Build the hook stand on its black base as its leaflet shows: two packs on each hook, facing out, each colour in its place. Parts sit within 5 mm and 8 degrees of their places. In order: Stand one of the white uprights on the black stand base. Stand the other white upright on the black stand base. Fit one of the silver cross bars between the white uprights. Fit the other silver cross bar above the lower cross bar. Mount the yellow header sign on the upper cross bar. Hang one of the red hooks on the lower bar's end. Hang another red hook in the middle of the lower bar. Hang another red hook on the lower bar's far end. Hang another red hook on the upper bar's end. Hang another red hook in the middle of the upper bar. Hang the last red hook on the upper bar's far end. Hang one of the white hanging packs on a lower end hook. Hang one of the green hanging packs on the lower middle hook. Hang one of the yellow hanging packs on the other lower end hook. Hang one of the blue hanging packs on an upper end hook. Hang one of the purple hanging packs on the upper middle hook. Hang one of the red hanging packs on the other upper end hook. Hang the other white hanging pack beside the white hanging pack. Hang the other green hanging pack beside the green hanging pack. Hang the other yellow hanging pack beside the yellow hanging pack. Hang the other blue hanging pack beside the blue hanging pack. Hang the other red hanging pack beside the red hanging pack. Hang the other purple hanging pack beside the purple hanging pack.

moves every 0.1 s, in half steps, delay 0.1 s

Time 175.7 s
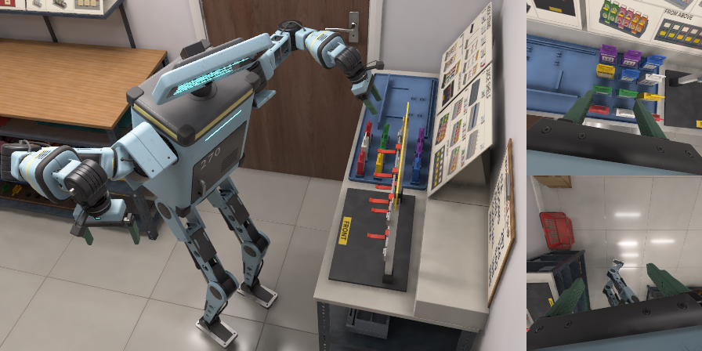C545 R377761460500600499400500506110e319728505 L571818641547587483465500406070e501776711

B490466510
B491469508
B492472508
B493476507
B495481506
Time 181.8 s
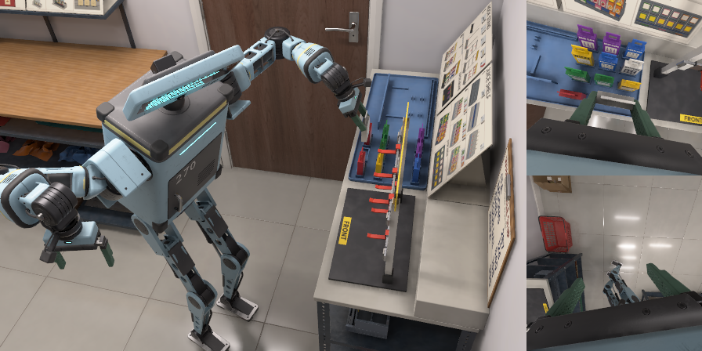C545 R365762445500600499400500502110e304728486 L560821621547587484469499405058e488773693

L481498389
L478500389
L477506390e567472419
L477512390e564472409
L476518393e557478406
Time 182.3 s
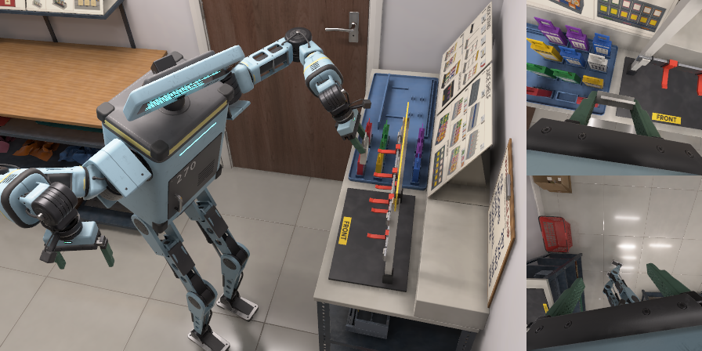C545 R365761445500600499400500502110e304728486 L555821595547587485470500405058e507765676

L472526391e552486400
L469528393
L467526394
L469526396
L469528396498498501500e521504389
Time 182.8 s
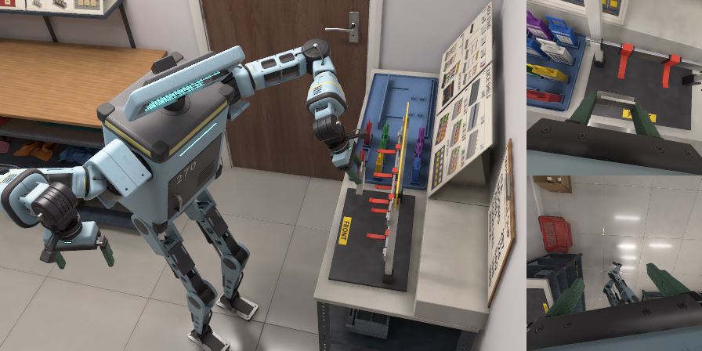C545 R365761445500600499400500502110e304729486 L547828563547587486470501405058e521762648

L467528394e513506385
L466526395e504510386
L464530397500500500500e497518387
L467526397e489520390
L471526399e483522395
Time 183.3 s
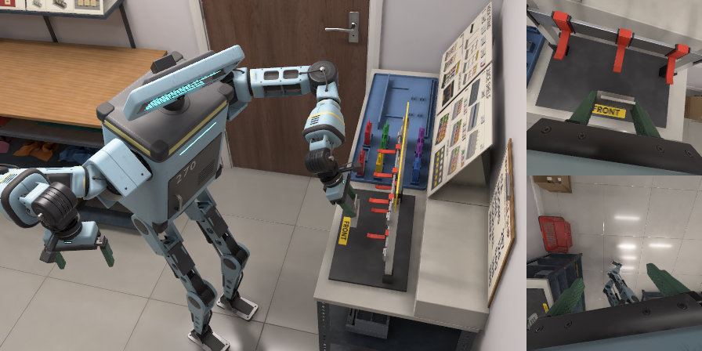C545 R365761445500600499400500502110e304728486 L539836535547587487471501404058e524765618

L477524404500498500500e476522403
L501524419e475522421
L527520437e478520444
L539514458e486516465
L535510476e493512480
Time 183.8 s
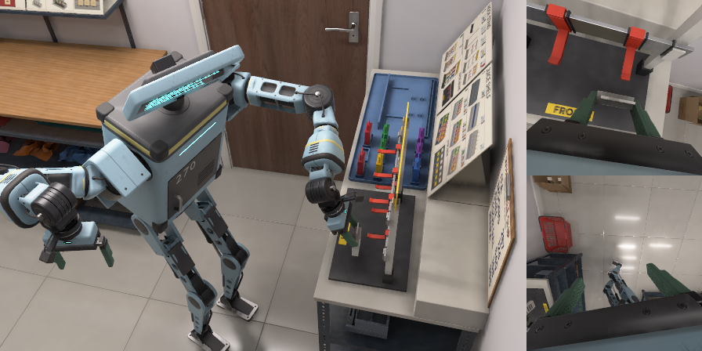C545 R365761445500600499400500502110e304728486 L540842513547587488472501404058e518771594

L523504490e497506492
hold
hold
hold
hold
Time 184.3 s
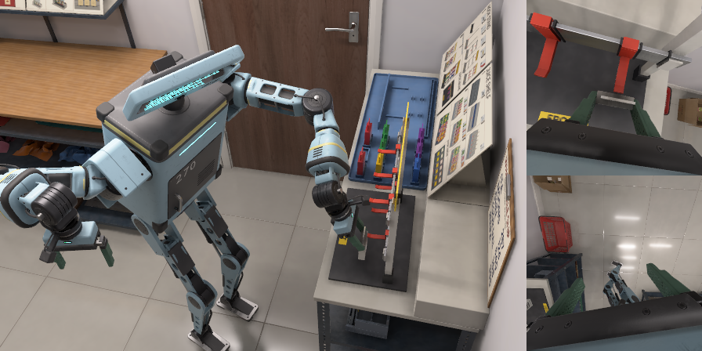C545 R365761445500600499400500502110e304728486 L544843511548587487472501404058e517772591

hold
L515500494
L530500490499500498500
L539500488
L540500487
L533500487500500497500
